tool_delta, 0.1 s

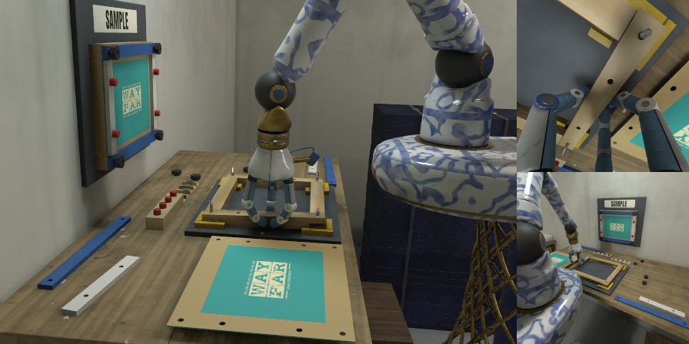R 31 350 924, -1 100 7, -10 7 -99, 24, tips 0 -30 147, 11 10 143, -11 10 143. Base. Camera 384, 1 27 96, 100 -3 0

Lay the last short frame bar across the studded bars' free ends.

R500500501500500500485t500520492i498485496m499488498 B500500500
